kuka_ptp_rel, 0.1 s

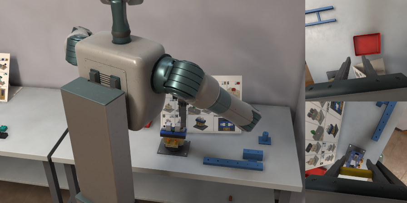R joints 46 18 -70 125 -125 115 145, 399 -27 1028, 0 0 -100, -80 -61 0, 79. L joints 71 50 -103 123 64 -75 11, 451 238 978, 0 0 -100, 92 39 0, 42. Torso joints 930. Base. Camera -837 -801 2019, 68 52 -52, 59 -81 -4

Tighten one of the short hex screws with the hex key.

R: PTP_REL {A1 2.11, A2 0.49, A3 -2.38, A4 -0.02, A5 1.13, A6 -2.16, A7 -11.24}
R: GRIP(69.1)
